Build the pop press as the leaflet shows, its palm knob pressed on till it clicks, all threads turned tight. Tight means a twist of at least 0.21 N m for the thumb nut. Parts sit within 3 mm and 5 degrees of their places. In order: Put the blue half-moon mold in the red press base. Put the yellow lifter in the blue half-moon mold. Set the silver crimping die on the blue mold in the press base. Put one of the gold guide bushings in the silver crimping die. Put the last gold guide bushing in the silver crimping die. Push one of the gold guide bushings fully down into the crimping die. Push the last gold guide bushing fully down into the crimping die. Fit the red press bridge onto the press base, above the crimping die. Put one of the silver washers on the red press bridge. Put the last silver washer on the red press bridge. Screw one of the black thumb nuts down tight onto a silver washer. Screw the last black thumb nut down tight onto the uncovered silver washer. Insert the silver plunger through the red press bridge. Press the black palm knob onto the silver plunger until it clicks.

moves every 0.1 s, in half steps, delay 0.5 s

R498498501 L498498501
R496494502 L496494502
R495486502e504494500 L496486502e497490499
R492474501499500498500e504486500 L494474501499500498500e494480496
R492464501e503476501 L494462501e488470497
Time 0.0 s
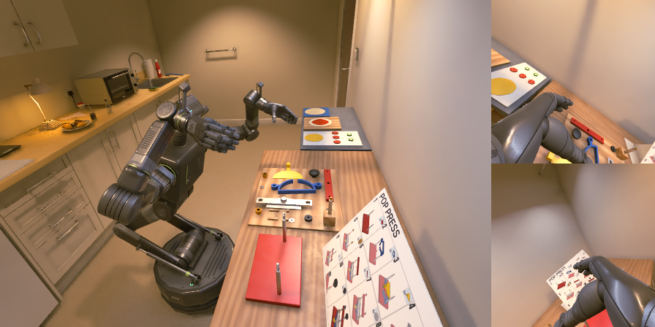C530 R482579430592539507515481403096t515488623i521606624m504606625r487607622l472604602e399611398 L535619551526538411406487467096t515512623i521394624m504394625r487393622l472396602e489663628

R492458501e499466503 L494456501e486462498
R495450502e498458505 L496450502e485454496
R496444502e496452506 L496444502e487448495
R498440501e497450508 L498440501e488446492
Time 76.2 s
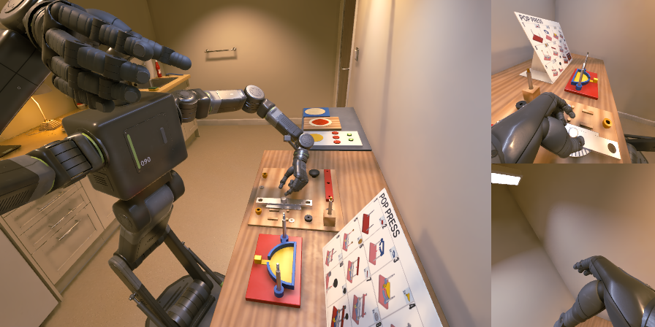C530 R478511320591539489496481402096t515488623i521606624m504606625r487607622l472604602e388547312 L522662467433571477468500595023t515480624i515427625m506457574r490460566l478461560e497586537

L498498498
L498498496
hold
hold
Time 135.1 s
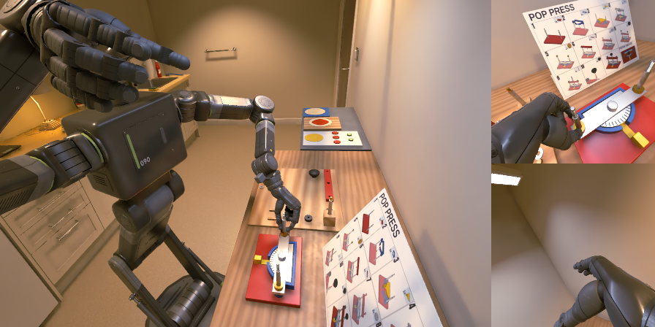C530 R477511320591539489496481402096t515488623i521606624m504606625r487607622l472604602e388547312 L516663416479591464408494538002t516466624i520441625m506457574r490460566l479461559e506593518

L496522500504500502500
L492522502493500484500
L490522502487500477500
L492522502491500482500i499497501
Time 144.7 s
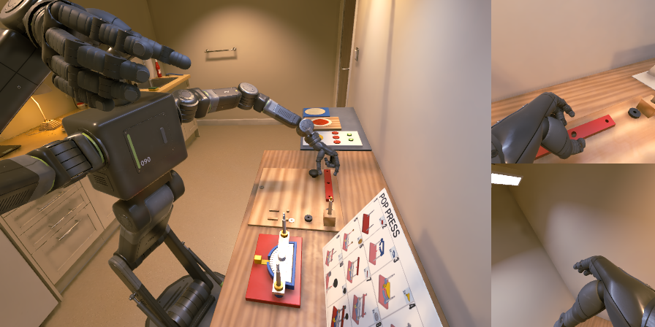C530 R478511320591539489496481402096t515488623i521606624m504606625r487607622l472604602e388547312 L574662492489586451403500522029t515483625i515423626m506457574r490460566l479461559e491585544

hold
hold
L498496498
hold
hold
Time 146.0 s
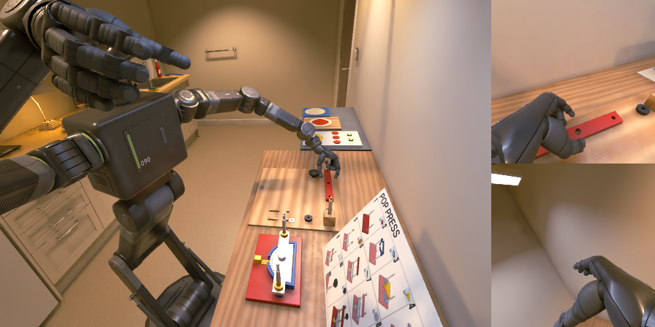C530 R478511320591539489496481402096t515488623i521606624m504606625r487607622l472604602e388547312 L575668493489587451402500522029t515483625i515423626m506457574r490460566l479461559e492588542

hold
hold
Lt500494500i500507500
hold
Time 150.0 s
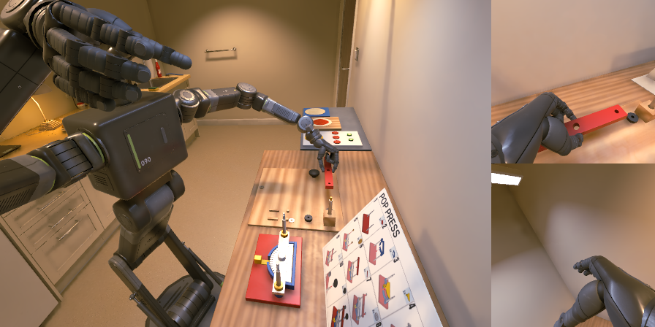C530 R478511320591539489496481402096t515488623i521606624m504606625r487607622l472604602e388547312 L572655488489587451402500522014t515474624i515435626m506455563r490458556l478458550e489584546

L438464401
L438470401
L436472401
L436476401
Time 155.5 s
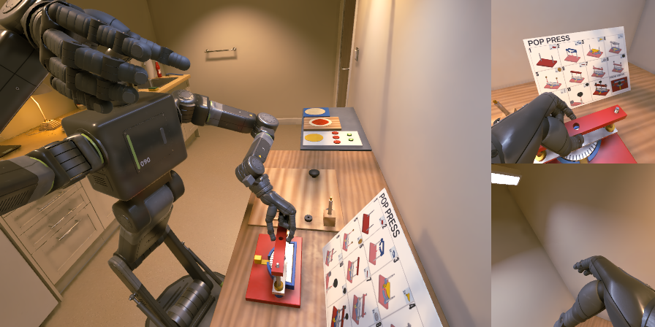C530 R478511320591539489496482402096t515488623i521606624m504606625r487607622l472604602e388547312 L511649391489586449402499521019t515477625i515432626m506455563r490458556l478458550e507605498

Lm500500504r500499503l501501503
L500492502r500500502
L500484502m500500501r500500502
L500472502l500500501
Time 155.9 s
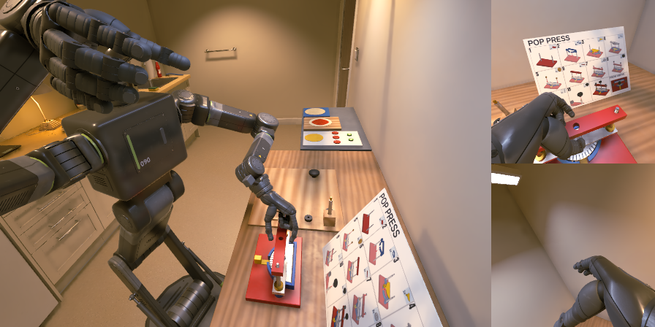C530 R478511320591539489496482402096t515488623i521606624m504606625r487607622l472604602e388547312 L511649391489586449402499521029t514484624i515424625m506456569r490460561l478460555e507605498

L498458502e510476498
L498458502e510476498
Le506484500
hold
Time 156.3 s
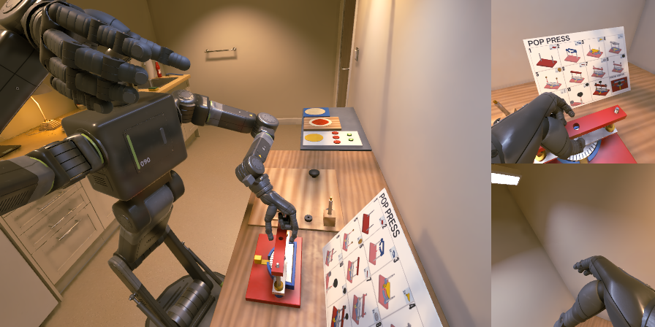C530 R478511320591539489496482402096t515488623i521606624m504606625r487607622l472604602e388547312 L511648391489586449402499521029t515483624i515423625m506456574r490459565l479461558e508605498

hold
L500498502
hold
Lt500502501i500496501
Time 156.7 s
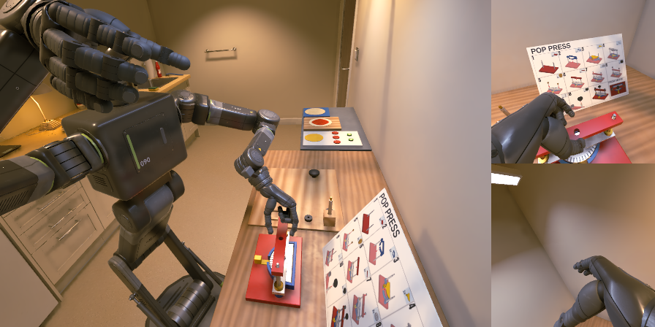C530 R478511320591539489496482402096t515488623i521606624m504606625r487607622l472604602e388547312 L511641391489585449402500521029t515483624i515423625m506456574r490460566l479461559e509601498

Lt500511501i500487501
Lt500521500i500478500
Lt501524498i501477498
Lt501518497
hold
Li500498499
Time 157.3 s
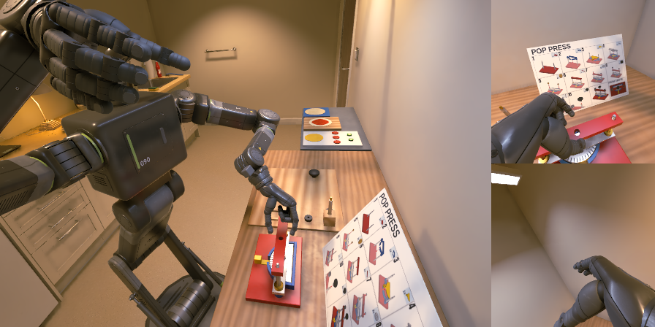C530 R478511320591539489496482402096t515488623i521606624m504606625r487607622l472604602e388547312 L511641391489586449402499521032t514485625i515420626m506456574r490460566l479461559e509601498

hold
hold
hold
hold
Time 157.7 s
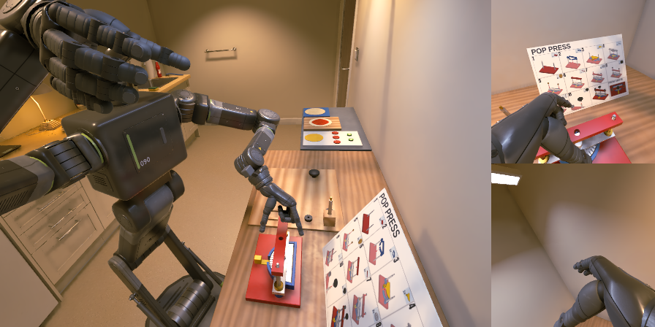C530 R478511320591539489496482402096t515488623i521606624m504606625r487607622l472604602e388547312 L511641391489586449402499521069t515510623i516396624m506456574r490460566l479461559e509601498

L501494518504490500500t500492502i500508502
L507492534508482498500t500486502i500514502
L512492553514472499500t500485500i500517496
L514496561518468499500t499487494i499513492
L515500567520464499500t500489487i500511484
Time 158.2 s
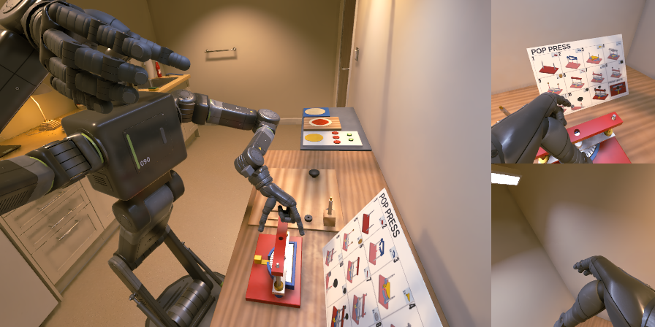C530 R478511320591539489496482402096t515488623i521606624m504606625r487607622l472604602e388547312 L511641391489586449402499521072t515512623i516394623m506456574r490460566l479461559e509601498

L515502567520464499500t501489484i501511487e504492500
L515504569520462501500t501491488i501510492e504492500
L517506569520462503500t501490495i501504499e502494500
L517510567520462505500t500496498i500501499e500500502
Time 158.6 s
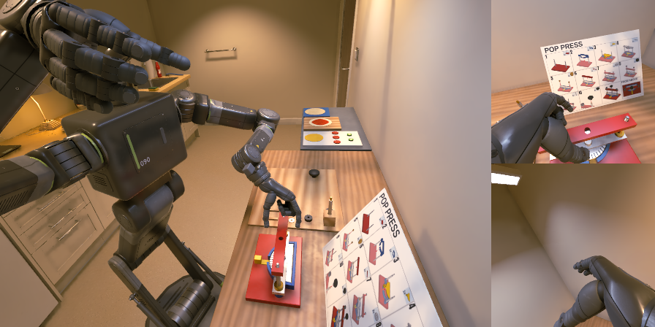C530 R478511320591539489496482402096t515488623i521606624m504606625r487607622l472604602e388547312 L513640398496589454400499507048t515497624i516412623m506456574r490460566l479461559e509600499

L517512567520462505500t500498499i500503499e498504502
L517514565520464507500t500498499e498504504
L517516567518462509500t500497500e498502506
L517520565518462509500t500499500i500502500e504488506
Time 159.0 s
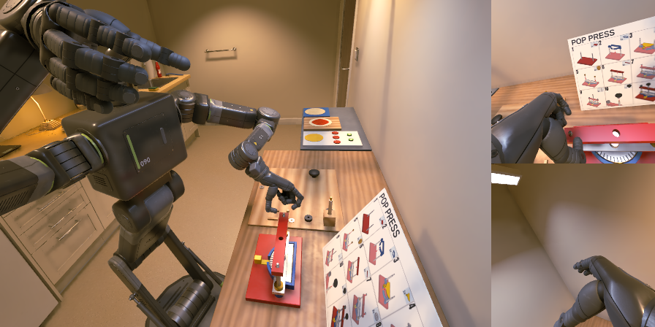C530 R478511320591539489496482402096t515488623i521606624m504606625r487607622l472604602e388547312 L516641412506594467402499482027t516483608i516426608m506456574r490460566l479461559e510599499

L518524563518464509500t500495499i501507498m500500497r500500498l500499498e508474504
L518530559518464511500t500500499i500501500m500501500r500501500l500499500e510468500
L516538553516464513500t501500500i500498501m500500501r500500501l500500501e508474496
L511548538514468511500t500501501r500500501e508482488
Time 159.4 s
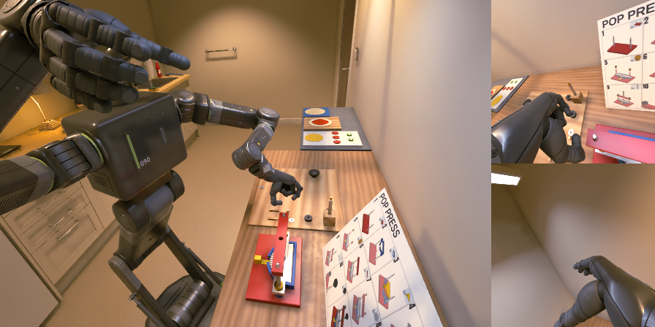C530 R478511320591539489496482402096t515488623i521606624m504606625r487607622l472604602e388547312 L520644425508598481409499458021t516479606i517429607m506456574r490460566l479461559e509600500

L507554522510476508500e505494480
L502560508506486504500e501510480
L500562504e494524488
L498566502e492528490
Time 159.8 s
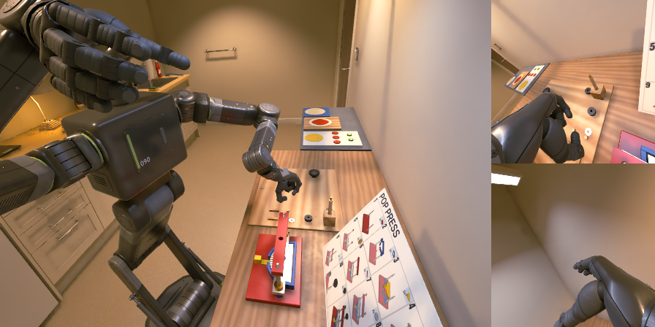C530 R478511320591539489496482402096t515488623i521606624m504606625r487607622l472604602e388547312 L524650437505600494423500436017t516476606i517432607m506457573r490460565l479461559e510596502

L498558502
L498538502
hold
hold
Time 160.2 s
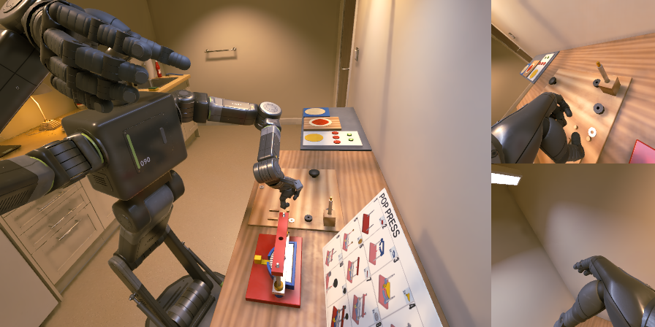C530 R478511320591539489496482402096t515488623i521606624m504606625r487607622l472604602e388547312 L525661442500600500433500426019t517477607i517429608m506456574r490460566l479461560e511594499

hold
hold
L500522500
L500546498
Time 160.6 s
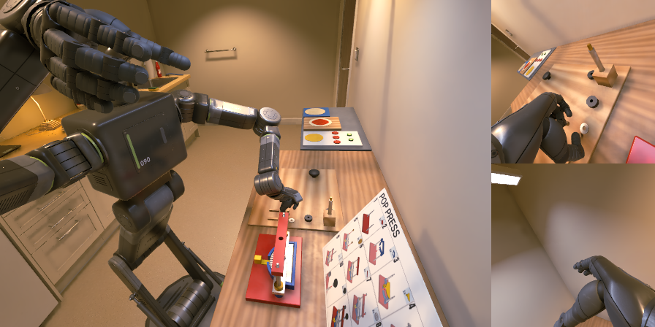C530 R478511320591539489496482402096t515488623i521606624m504606625r487607622l472604602e388547312 L525671442500600500433500426019t517477607i517429608m506456574r490460566l479461560e510599497

L498554498
L498540500
L498522502
L498508502498500500500
hold
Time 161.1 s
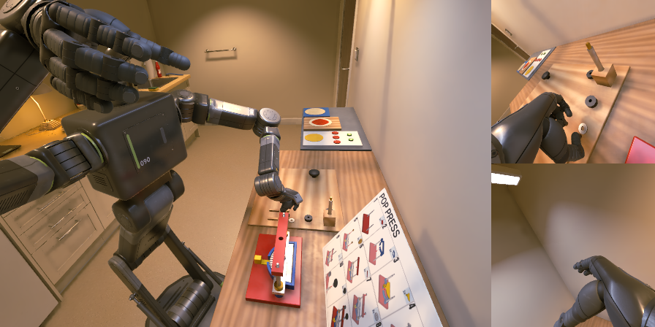C530 R478511320591539489496482402096t515488623i521606624m504606625r487607622l472604602e388547312 L525674441500600500433500426019t517477607i517429608m506456574r490460566l479461560e510600497

hold
hold
Lt501495499i500505500
Lt501495500
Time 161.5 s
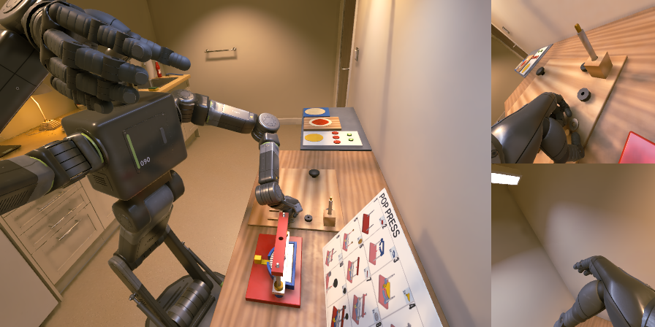C530 R478511320591539489496482402096t515488623i521606624m504606625r487607622l472604602e388547312 L525681441500600500433501426019t516477607i517430607m506456574r490460566l479461560e508604495

hold
Li500504500
Lt500499500i500504501
Lt500498500i500504501
Lt500497500i500505501
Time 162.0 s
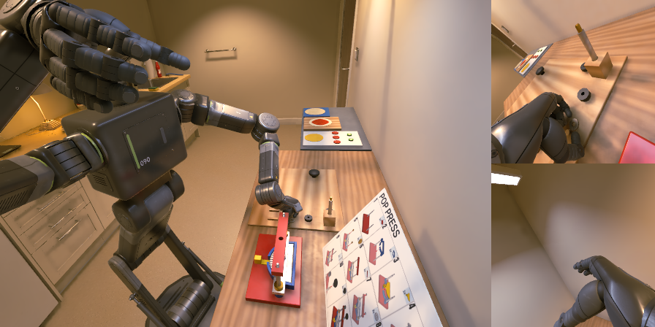C530 R478511320591539489496482402096t515488623i521606624m504606625r487607622l472604602e388547312 L525681441500600500433500426015t517474606i517432607m506456574r490460566l479461560e508604495

Lt500496500i500505500
Lt500500499i500501499
Lt501498498i501503498m500500498r500500498l500500499
Lt501497498m500500497r500500497l501500497
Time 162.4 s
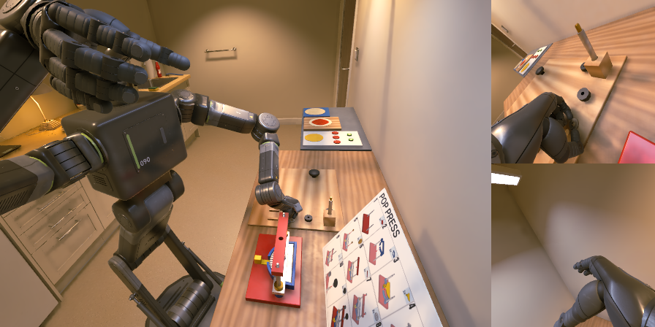C530 R477511320591539489496482402096t515488623i521606624m504606625r487607622l472604602e388547312 L525681441500600500433500426010t517471607i518437608m506456574r490460566l479461560e508604495

Lt501496499i501504499m500500497r500500497
Lm500500497r500500497l501499497
Lm500500497r500500497
Lt500497498m500500497r500500497l500500498
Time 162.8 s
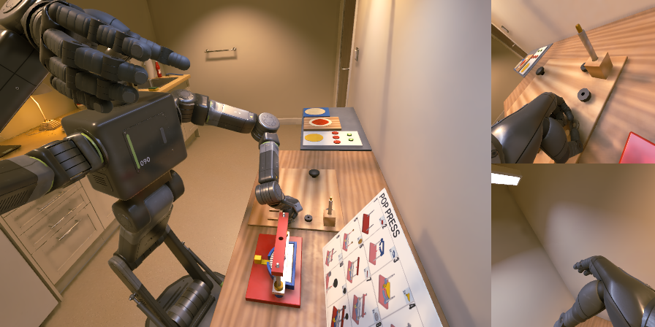C530 R477511320591539489496482402096t515488623i521606624m504606625r487607622l472604602e388547312 L525681441500600500433500426008t517471607i518438608m506456574r490460566l479461560e508604495

Lm500500497r500500497l500500498
hold
Lm500500497r500499498l500499498
L500496502
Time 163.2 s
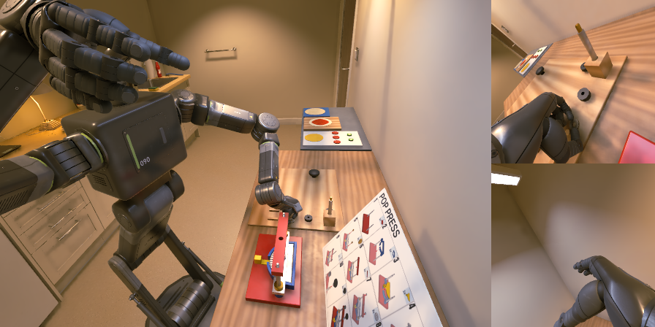C530 R477511320591539489496482402096t515488623i521606624m504606625r487607622l472604602e388547312 L525681441500600500433500426008t518470607i518438608m506456570r490460562l479460556e508604495

L500492502
L500488502m500499499r499499499l500499499
L500484502
L500480502
L500476500e506486500
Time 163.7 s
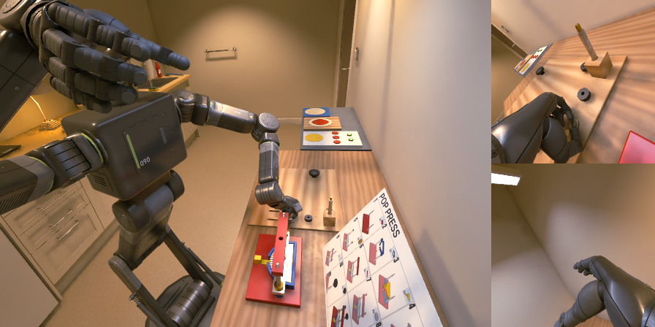C530 R477511320591539489496482402096t515488623i521606624m504606625r487607622l472604602e388547312 L525681441500600500433500426008t518470607i518438608m506456566r490459558l479460553e508604495

L498474500e508484500
L498474502
L498472502
L500472502
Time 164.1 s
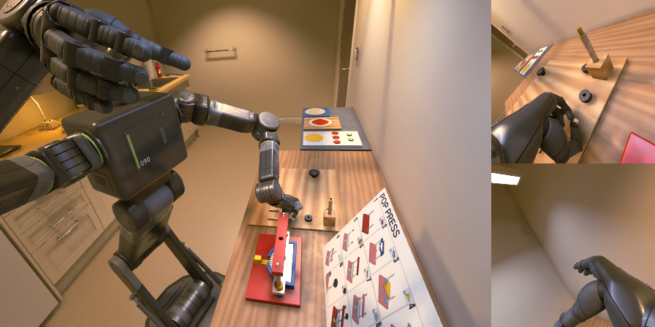C530 R478511320591539489496482402096t515488623i521606624m504606625r487607622l472604602e388547312 L525679441500600500433500426008t518469606i518438608m506455564r490459557l478459552e508604496

L500480502
L498490502
hold
hold
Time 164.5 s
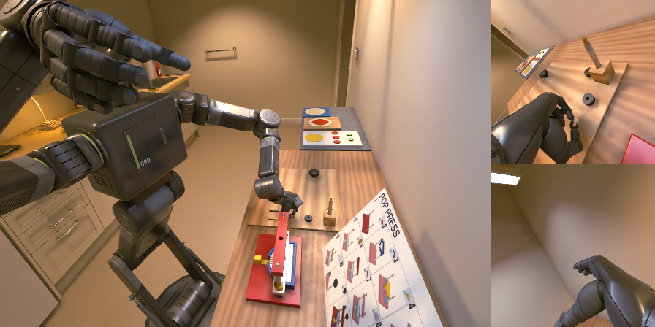C530 R478511320591539489496482402096t515488623i521606624m504606625r487607622l472604602e388547312 L525674441500600500433500426008t518469606i518438608m506455564r490458557l478459552e509601496

hold
L500472500500508500500
L498446494500516500500
L495418484500526500500
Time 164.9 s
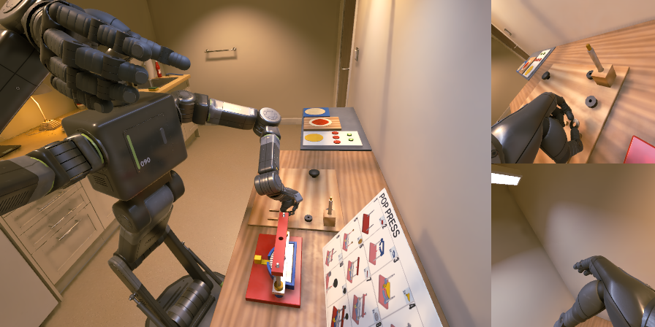C530 R478511320591539489496482402096t515488623i521606624m504606625r487607622l472604602e388547312 L525671441500600500433500426008t518469606i518438608m506455564r490458557l478459552e510600497

L489406472500532500500e514450499
L486402451500536500500e519434477
L481408433500536500500e522416453
L475426417502536500500e519420435
L472438409502536500500e511422422
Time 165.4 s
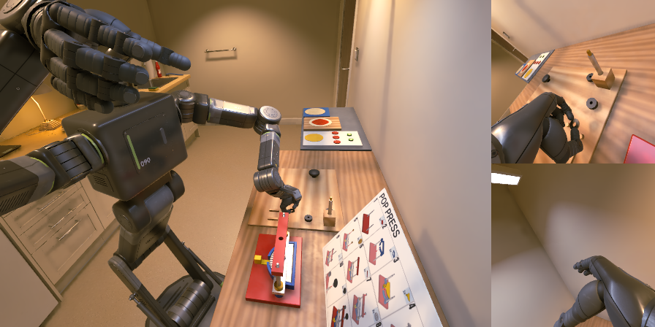C530 R478511320591539489496482402096t515488623i521606624m504606625r487607622l472604602e388547312 L525667440500600500429500429008t518469606i518438608m506455564r490458557l478459552e511597498

L470454401500536502500e503444420
L470462395500536500500e497464420
L470476395500536500500t500498499i501505497r500499500e491488420
L470482393498538500500e487492421
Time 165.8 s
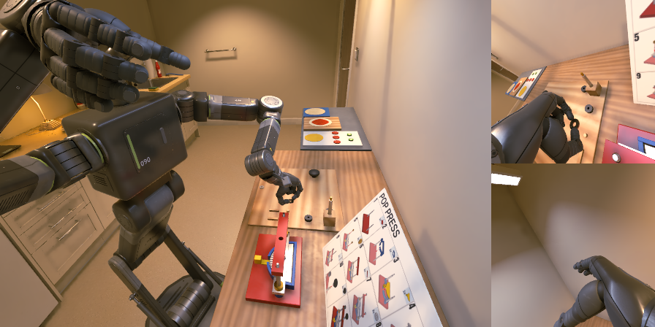C530 R478511320591539489496481402096t515488623i521606624m504606625r487607622l472604602e388547312 L523649432500600499415500447008t518469606i518438608m506455564r490458557l478459552e514585494

L470492393498536500500e483496421
L468496391498536500500e477496417
L468504391498536500500e475512423
L470508395498536500500e473522431
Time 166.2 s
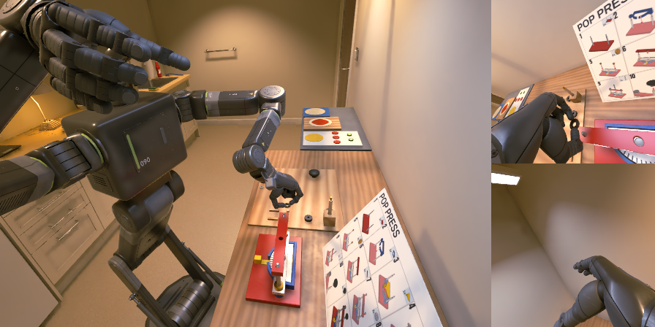C530 R478511320591539489496482402096t515488623i521606624m504606625r487607622l472604602e388547312 L517639412500600501405500470008t518469606i518438608m506455564r490458557l478459552e515574478

L472514405498534500500e472524439
L477516421498528500500e474514447
L486528453498518500500
L493534480
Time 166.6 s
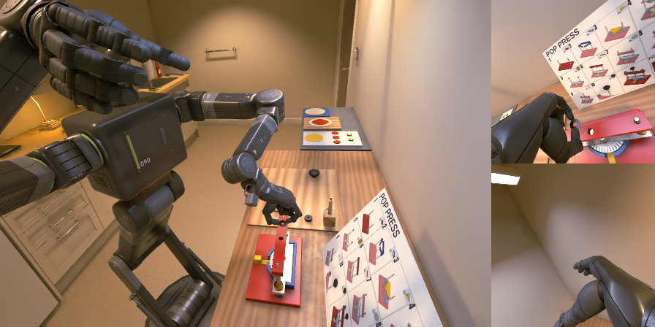C530 R477511320591539489496482402096t515488623i521606624m504606625r487607622l472604602e388547312 L511637390500600501400500495008t518469607i519438608m506455564r490458557l478459552e512572462

L498522498498502500500
hold
L500500504
hold
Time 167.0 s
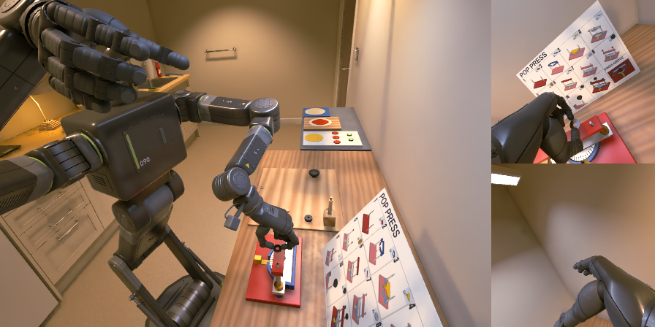C530 R477511320591539489496482402096t515488623i521606624m504606625r487607622l472604602e388547312 L506639370500600501401500517008t518469607i519438608m506455564r490458557l478459552e506576449

hold
L500506500
L502512500
L502514500
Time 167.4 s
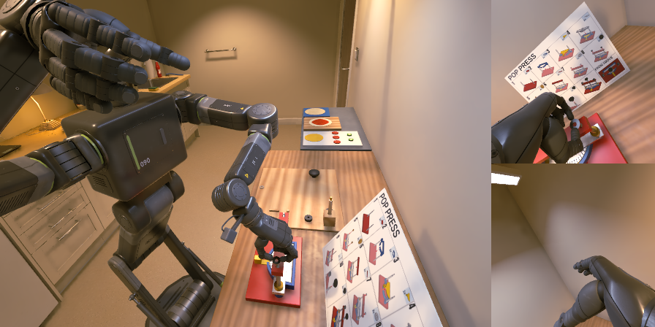C530 R478511320591539489496482402096t515488623i521606624m504606625r487607622l472604602e388547312 L505644367500600500402500521008t518469607i519438608m506455564r490458557l478459552e505579447

L502510502
L500506504
hold
hold
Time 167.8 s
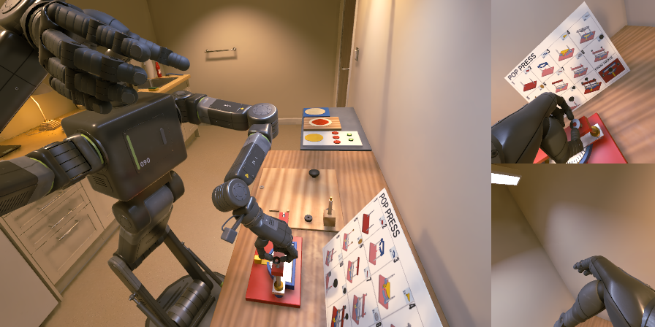C530 R477511320591539489496482402096t515488623i521606624m504606625r487607622l472604602e388547312 L505645367500600500402500521008t518469607i519438608m506455564r490458557l478459552e505579447

hold
hold
hold
hold
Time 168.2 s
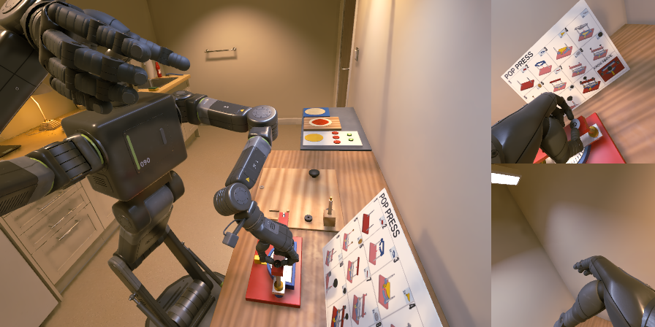C530 R477511320591539489496482402096t515488623i521606624m504606625r487607622l472604602e388547312 L505648367500600500402500521008t518469607i519438608m506455564r490458557l478459552e504581447

hold
L498504504
L498510504
L498510504
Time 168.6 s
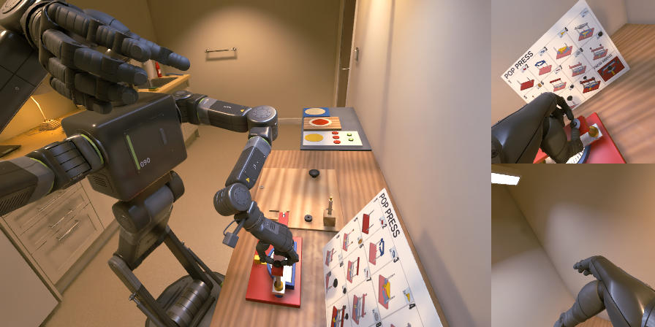C530 R477511320591539489496482402096t515488623i521606624m504606625r487607622l472604602e388547312 L505648367500600500402500521008t518469607i519438608m506455564r490458557l478459552e505581447

hold
hold
hold
Lt500499499i500502499
Lt500501500i500501500
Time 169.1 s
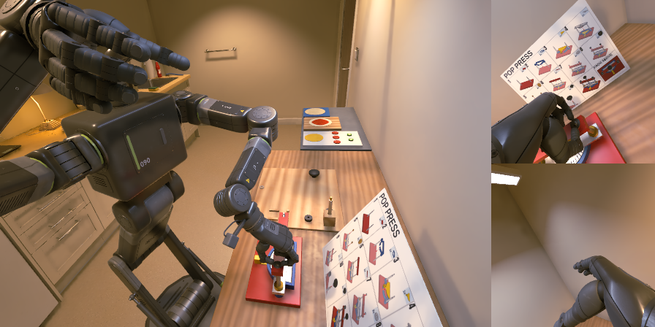C530 R477511320591539489496482402096t515488623i521606624m504606625r487607622l472604602e388547312 L506649367500600500402500521008t518469607i519438608m506455564r490458557l478459552e504581447

Li500499500
Lt500502500i500498500
Lt500503500i500497500
Lt500504500i500496500m500500501r500500501l500500501
Lt499506501i499494500m500501505r500502503l500500503
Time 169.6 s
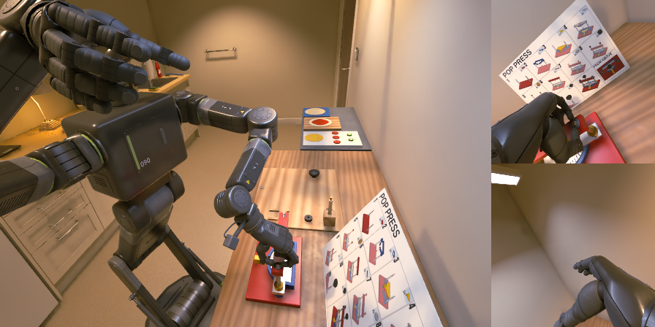C530 R477511320591539489496482402096t515488623i521606624m504606625r487607622l472604602e388547312 L505649367500600500402500521008t518469607i518438608m506455564r490458557l478459552e504582447

Lt499504500m500501507r500502504l501502505
Li499497500m500501507r500502504l500501503
Lm500500505r500502503
Lr500500502l500500502
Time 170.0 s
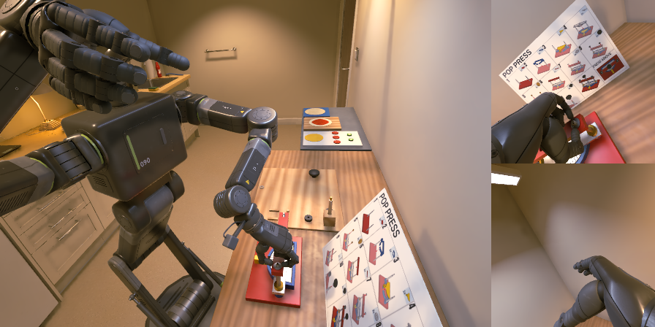C530 R477511320591539489496482402096t515488623i521606624m504606625r487607622l472604602e388547312 L505649367500600500402500521012t518472606i518435608m506455564r490458557l478459552e504582447

Lr500500502
L500496504m500500501
L500492504r500500502l501500501
L500482502
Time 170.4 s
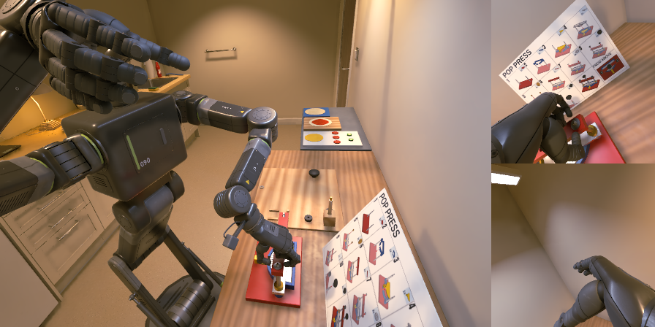C530 R477511320591539489496482402096t515488623i521606624m504606625r487607622l472604602e388547312 L505649367500600500402500521019t517477607i517430608m506457572r490460562l478460556e504582447

L500472502r500499501
L500464502l500501501e502478500
L498460504e502474500
L497460516500504500500e509474514
L496468540500512500500e521478537
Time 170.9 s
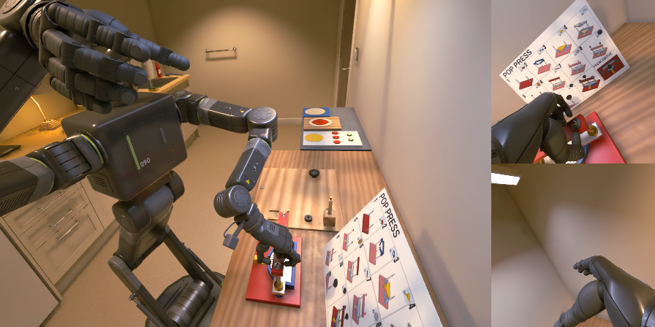C530 R477511320591539489496482402096t515488623i521606624m504606625r487607622l472604602e388547312 L505649367500600500402500521019t517477606i517430608m506456574r490461564l478460558e504582447

L499480570500518500500e533480569
L498488596500526500500
L496496612500530500500
L493500620500532500500
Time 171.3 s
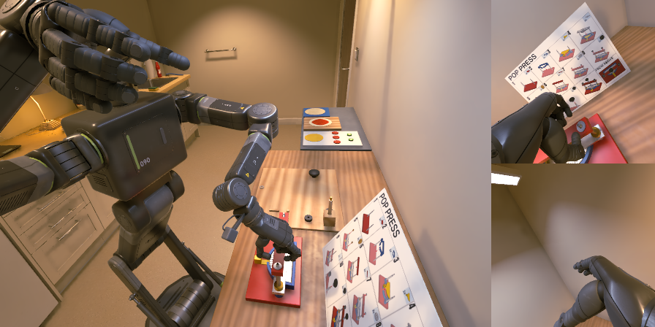C530 R477511320591539489496482402096t515488623i521606624m504606625r487607622l472604602e388547312 L505643367500600500402500521019t517477606i517430608m506456574r490460566l478461559e505578447

L493504622500532500500e521488631
L495506624502532500500e511488639
L495510624502532500500e498494644
L495512620500532502500e484496647
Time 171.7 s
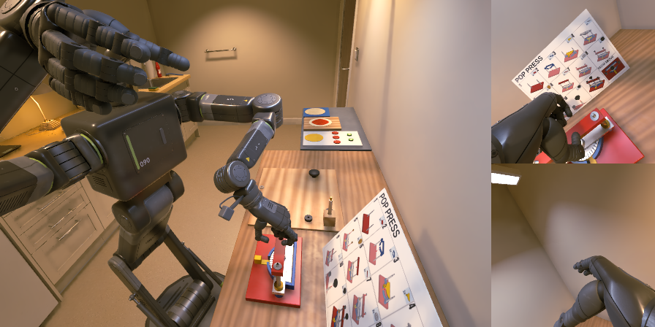C530 R477511320591539489496482402096t515488623i521606624m504606625r487607622l472604602e388547312 L505639379500600500405500532019t517477606i517430608m506456574r490460566l478461559e511574460

L495514622500532502500
L495512622500532500500
L495514622500532500500
L493518622500532500500
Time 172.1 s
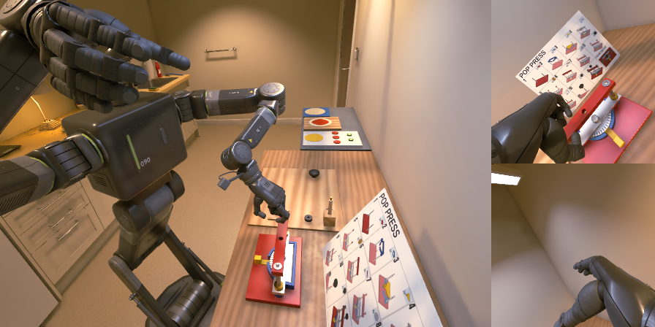C530 R478511320591539489496482402096t515488623i521606624m504606625r487607622l472604602e388547312 L504639399501600499413501549019t517477606i517430608m506456574r490460566l478461559e515572486

L493518620502532502500
L493520620502532502500
L495522618500532500500
L495526616500532500500
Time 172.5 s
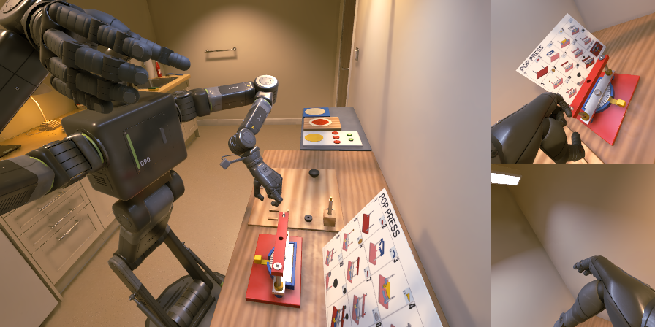C530 R478511320591539489496482402096t515488623i521606624m504606625r487607622l472604602e388547312 L503642426500600500428500569019t517477606i517430608m506456574r490460566l478461559e510572516

L496528612500532500500
Re500500500 L496528608500530500500e396492554
Re500500500 L498530606500530500500e418478537
L498536604502530500500
